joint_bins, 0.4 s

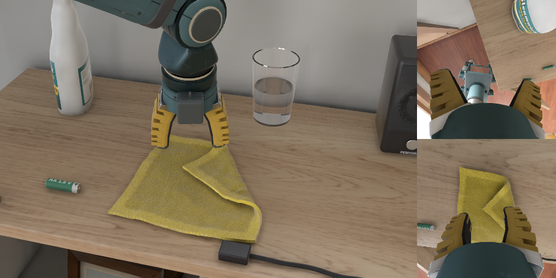R joints 30 56 12 61 -23 54 -59, 666 -425 867, 12 12 -99, 71 -71 0, 55. L joints -27 43 -2 93 -20 55 38, 546 -27 1000, 0 0 -100, 0 -100 0, 87. Torso joints 97. Camera 198 -884 1292, 62 56 -55, 67 -74 1

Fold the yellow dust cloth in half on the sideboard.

129 137 134 108 126 145 100 156 128 128 128 128 128 128 128 254 128
